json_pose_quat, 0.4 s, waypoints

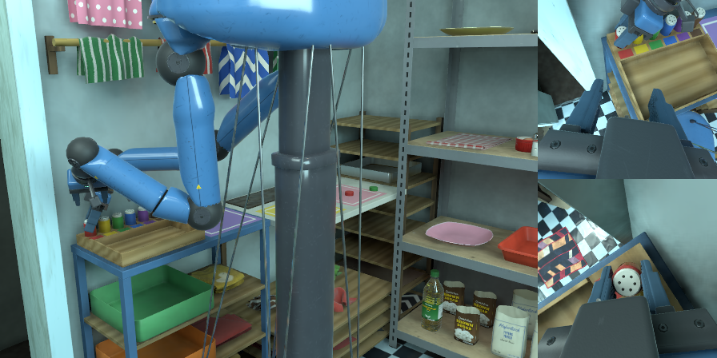R 562 236 796, 18 38 -91, 91 -41 1, 35. L 388 309 936, 61 -36 -71, -50 -86 0, 60. Base. Camera -889 970 1323, 66 -71 -24, -74 -68 -1
{"right": {"position": [0.562, 0.236, 0.796], "rotation": [0.114, -0.820, -0.530, -0.182], "gripper": 0.035}, "left": {"position": [0.388, 0.309, 0.936], "rotation": [0.102, 0.892, -0.240, 0.370], "gripper": 0.060}, "base": [0.000, 0.000, 0.000]}

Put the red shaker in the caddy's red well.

{"right": {"position": [0.562, 0.236, 0.793], "gripper": 0.049}}
